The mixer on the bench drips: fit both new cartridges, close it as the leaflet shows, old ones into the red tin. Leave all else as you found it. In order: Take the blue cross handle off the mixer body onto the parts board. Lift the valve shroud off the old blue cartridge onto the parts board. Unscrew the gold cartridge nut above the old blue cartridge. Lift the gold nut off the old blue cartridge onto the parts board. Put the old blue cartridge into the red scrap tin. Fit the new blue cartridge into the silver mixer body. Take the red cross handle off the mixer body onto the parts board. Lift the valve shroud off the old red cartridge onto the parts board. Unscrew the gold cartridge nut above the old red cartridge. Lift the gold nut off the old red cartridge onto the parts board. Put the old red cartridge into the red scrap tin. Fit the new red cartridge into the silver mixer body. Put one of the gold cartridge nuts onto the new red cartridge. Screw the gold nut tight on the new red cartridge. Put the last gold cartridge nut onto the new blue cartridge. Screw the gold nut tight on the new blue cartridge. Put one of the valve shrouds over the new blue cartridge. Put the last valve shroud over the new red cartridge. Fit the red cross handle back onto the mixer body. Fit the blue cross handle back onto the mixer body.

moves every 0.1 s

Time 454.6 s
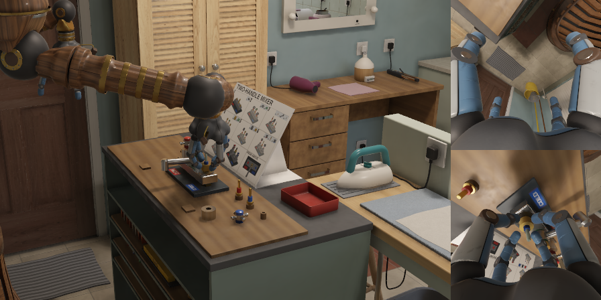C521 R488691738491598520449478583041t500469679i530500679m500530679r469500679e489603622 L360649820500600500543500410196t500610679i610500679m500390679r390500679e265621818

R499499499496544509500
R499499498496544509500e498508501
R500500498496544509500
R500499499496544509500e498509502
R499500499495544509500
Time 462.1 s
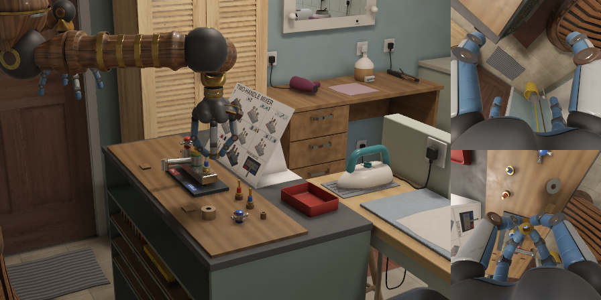C521 R495675712500600500400500507027t500477678i524501679m500523678r478502679e491572613 L360648820500600500543500410196t500610679i610500679m500390679r390500679e265621818

R505547482500525500500e499527492
R503552486500517500500e499532497
R502549491500511500500t501509495i485503493m499486493r515501492e499530502
R500549493500507500500e498531503
R499540496500503499500e498526505
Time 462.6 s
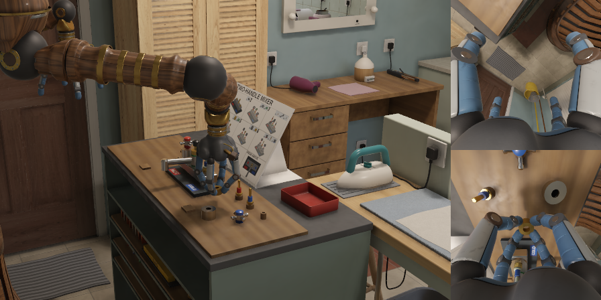C521 R497703706499600500406499533027t500477678i524502679m500524679r478502679e490589611 L360649820500600500543500410196t500610679i610500679m500390679r390500679e265621818

R499530497e498519505
R500520499e498515503
R499512499e499509503
R499505499e500503502
hold
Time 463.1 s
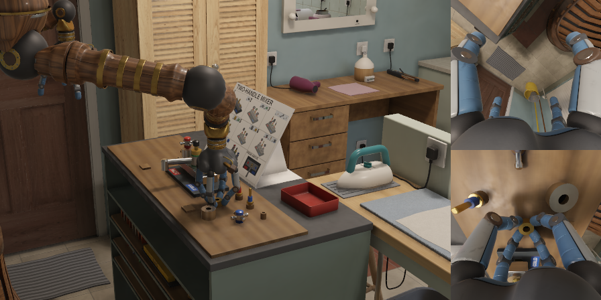C521 R497711706500600500406500533027t500477678i524502679m500524678r477502679e490595613 L360649820500600500543500410196t500610679i610500679m500390679r390500679e265621818

hold
Rt501507497i489502495m500488495r512501494
R500500499501501500500t500503499i496501498m500495498r505500498
Rt500499500i501500500m500501500r499500500
R499500499500500500500i501500500m500501500r499500500
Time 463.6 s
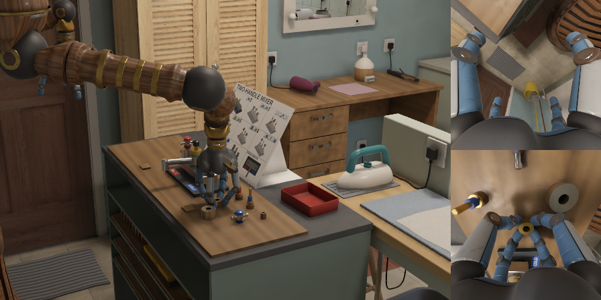C521 R497711706500600500406500534030t500476679i525502679m500525679r476502679e489595612 L360649820500600500543500410196t500610679i610500679m500390679r390500679e265621818

Rt500498500i502500500m500502500r499500500
R499499499i502500500m500502500r498500500
Rt500495500i505500500m500505500r494500500
R499497499i504499500r494499500
R500491499
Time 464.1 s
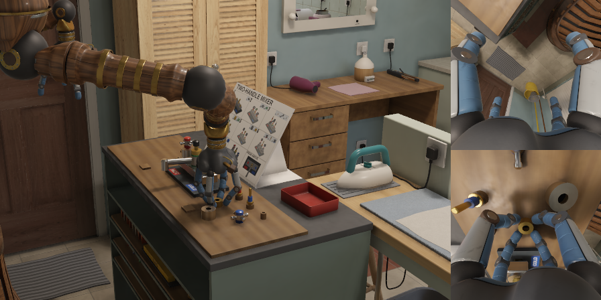C521 R496711706500600500406500533040t500470679i530501679m500530679r470501679e490595612 L360649820500600500543500410196t500610679i610500679m500390679r390500679e265621818

R500483499t500503500i497499500m500497500r504498500
R499471499500501500500t500505500i495499500m500495500r506499500
R499461500500503500500t500505500i495499500m500495500e502478496
R498455505500509500500t500502499i497500499m500497499r504500498e503474501
R496453510500516500500t500506497i491500496m500491496r510500495e503474507
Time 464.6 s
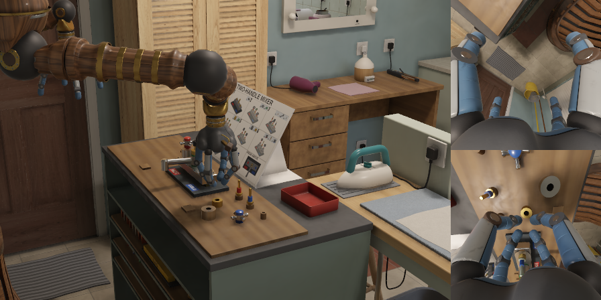C521 R496694708500600500408500540030t500475679i525500679m500525679r476500679e490585610 L360649820500600500543500410196t500610679i610500679m500390679r390500679e265621818

R494456519500527501500t500502499i496500498m500497498r504500498e503480515
R493461527500537501500t500505498i491500496m500492496r508500496
R491473530500542501500t500508496i488500494m500488494r512500494
R491483530500543500500t500509495i487500493m500486493r513500493e503497530
R490491530500543500500t500494504i509500505m500508505r490500505e502500532 Le502501502
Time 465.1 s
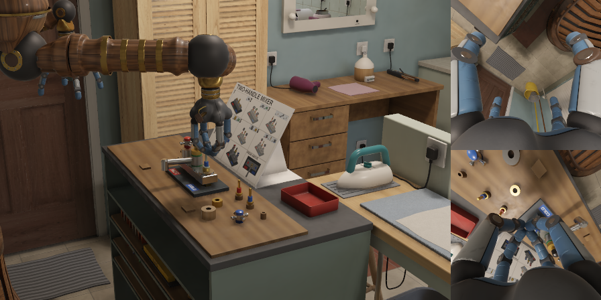C521 R492675724500600500463500593007t500485673i511500672m500512672r490499672e492578621 L360649820500600500543500410196t500610679i610500679m500390679r390500679e265621819

R490495530500542500500e501503531
R491500528500541500500e499506529
R492503526501537500500t500498501e499508527
R494507520501529500500
R495514511500518500500
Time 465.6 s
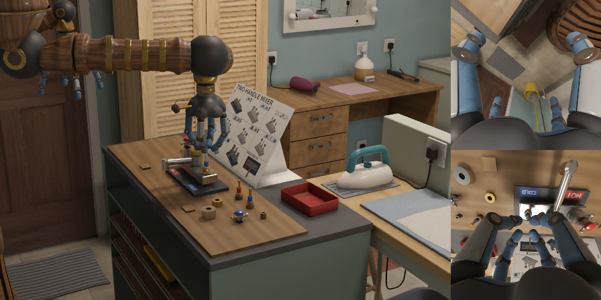C521 R487678738500600500529500596027t500476679i524500679m500523679r476500678e492581636 L360649820500600500543500410196t500610679i610500679m500390679r390500679e265621818

R498519505501509500500
R499527500501503500500e498517507
R499528498t500505500i495500500m500495500r504500500e498516506
R499521498e499511504
R499512499t500506500i495500500m500495500r505500500e499508503
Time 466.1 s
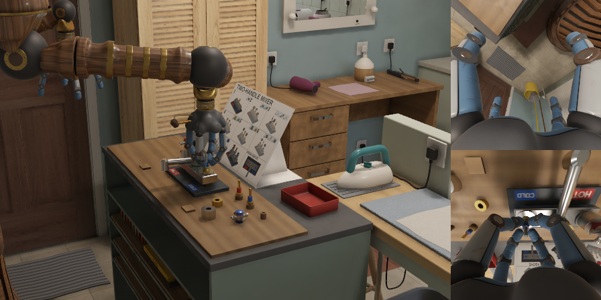C521 R487691739500600500533500594019t500481679i520500679m500519679r479500679e491589639 L360649820500600500543500410196t500610679i610500679m500390679r390500679e265621818

R500503499t500506500i494500500m500495500r505500500
Rt500506500i494500500m500495500r505500500
Ri494500500m500494500r505500500
Rt500500499i498500499m500499499r505500500
Rt500504498i495500497m500495497r503500498
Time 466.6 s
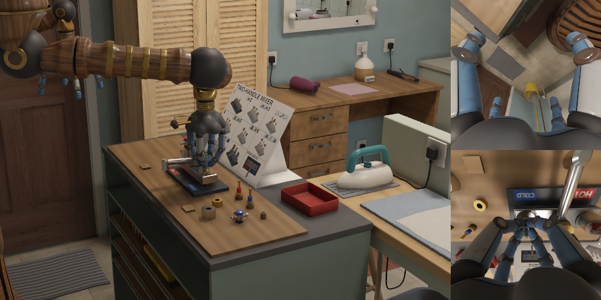C521 R487691739500600500533500594012t500485680i516500680m500516680r484500680e491589639 L360649820500600500543500410196t500610679i610500679m500390679r390500679e265621818

Rt500509495i488500493m500488493r510500494
R499496499t500512494i484500491m500484492r513500492
R499488499
R501477498
R505466496501500499500
